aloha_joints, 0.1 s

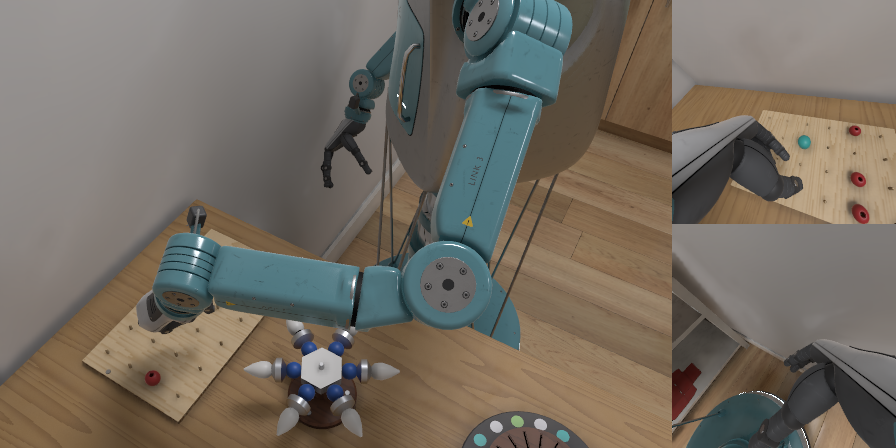R joints -19 26 -16 72 82 -28 3, 195 -227 562, -16 77 -61, 78 -28 -56, 96, tips 15 -12 123, 21 106 124, 4 106 125. L joints 34 51 -28 87 68 -73 28, 486 334 847, -33 -40 -86, -92 -6 39, 16, tips 15 -25 125, 16 -69 125, 7 -43 74. Torso joints 317. Base. Camera 333 858 1598, -7 -67 -74, -99 10 0
[0.592, 0.894, -0.486, 1.524, 1.185, -1.267, 0.488, 0.17, 0.015, -0.025, 0.125, 0.016, -0.069, 0.125, 0.007, -0.043, 0.074, -0.324, 0.462, -0.273, 1.253, 1.433, -0.492, 0.061, 1.00, 0.015, -0.012, 0.123, 0.021, 0.106, 0.124, 0.004, 0.106, 0.125, 0.317, 0.000, 0.000, 0.000]

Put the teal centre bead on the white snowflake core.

[0.532, 0.881, -0.455, 1.541, 1.215, -1.131, 0.348, 0.16, 0.015, -0.025, 0.125, 0.016, -0.068, 0.125, 0.007, -0.043, 0.073, -0.324, 0.462, -0.273, 1.253, 1.433, -0.492, 0.061, 1.00, 0.015, -0.012, 0.123, 0.021, 0.106, 0.124, 0.004, 0.106, 0.125, 0.317, 0.000, 0.000, 0.000]
